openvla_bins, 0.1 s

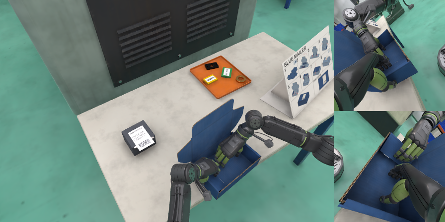R 274 214 1063, 5 63 78, -83 46 -32, 71, tips 16 3 124, 21 88 125, 4 88 125, -12 90 122, -27 89 109. L 170 273 983, 13 58 81, -79 55 -27, 47, tips 15 -16 124, 21 -77 125, 5 -78 126, -12 -77 122, -27 -80 109. Base. Camera 989, -6 -63 -77

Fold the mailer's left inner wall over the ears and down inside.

128 128 128 128 128 128 182 128 128 128 128 128 128 128 128 128 128 128 128 128 128 128 128 128 128 128 128 128 117 128 128 128 128 128 128 128 128 128 128 128 128 128 128 128 128 128 128
